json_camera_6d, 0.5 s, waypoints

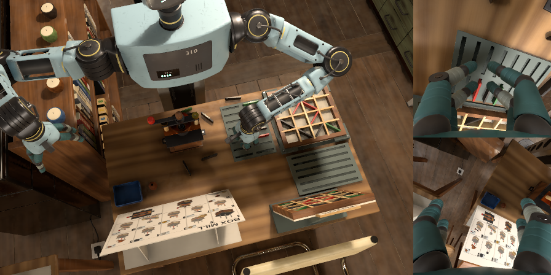R -421 33 939, 2 36 93, 73 -64 23, 112, tips 19 -66 131, 19 66 131, -19 66 131, -19 -66 131. L 141 5 1247, -1 31 95, -52 -82 26, 14, tips 19 15 131, 19 -15 131, -19 -15 131, -19 15 131. Base. Camera 1232, -2 -36 -93
{"right": {"position": [-0.421, 0.033, 0.939], "rotation": [-0.684, -0.676, 0.274, 0.729, -0.644, 0.233], "gripper": 0.112, "thumb": [0.019, -0.066, 0.131], "index": [0.019, 0.066, 0.131], "middle": [-0.019, 0.066, 0.131], "ring": [-0.019, -0.066, 0.131]}, "left": {"position": [0.141, 0.005, 1.247], "rotation": [-0.855, 0.492, -0.163, -0.518, -0.815, 0.259], "gripper": 0.014, "thumb": [0.019, 0.015, 0.131], "index": [0.019, -0.015, 0.131], "middle": [-0.019, -0.015, 0.131], "ring": [-0.019, 0.015, 0.131]}, "base": [0.000, 0.000, 0.000]}

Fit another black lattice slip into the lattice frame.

{"right": {"position": [-0.423, 0.033, 0.939], "rotation": [-0.684, -0.675, 0.275, 0.729, -0.644, 0.232], "gripper": 0.112, "thumb": [0.019, -0.066, 0.131], "index": [0.019, 0.066, 0.131], "middle": [-0.019, 0.066, 0.131], "ring": [-0.019, -0.066, 0.131]}, "left": {"position": [0.016, 0.057, 1.245], "rotation": [-0.936, 0.334, -0.109, -0.351, -0.899, 0.261], "gripper": 0.014, "thumb": [0.019, 0.014, 0.131], "index": [0.019, -0.015, 0.131], "middle": [-0.019, -0.015, 0.131], "ring": [-0.019, 0.015, 0.131]}, "base": [0.001, 0.000, 0.000]}
